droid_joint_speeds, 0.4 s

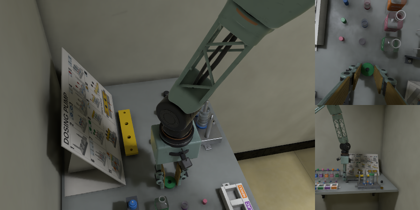R joints 47 42 118 0 20 43, 485 -491 34, 0 0 -100, 100 0 0, 40. Torso joints 167. Base. Camera 658 -42 885, -18 -66 -73, -98 22 4

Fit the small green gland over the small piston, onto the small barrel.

[0.05, -0.08, -0.02, 0.00, 0.10, -0.05, 0.80, 0.000, 0.000, 0.000, 0.000]
